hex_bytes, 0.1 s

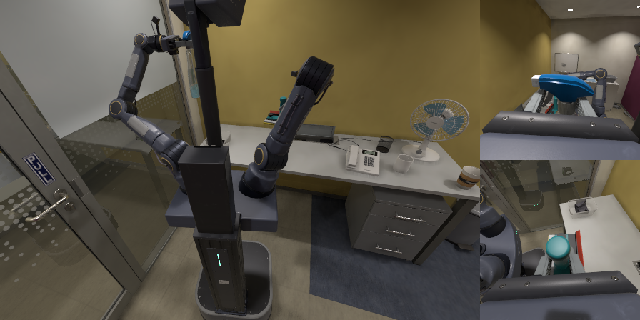R 198 387 996, -65 71 28, 39 0 92, 30. L -213 75 1013, 99 1 -10, -10 6 -99, 56. Base. Camera 1607, -3 58 81, 100 6 0

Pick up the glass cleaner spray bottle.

7FE806801800800800FFF80080080080080080081A7E9805809
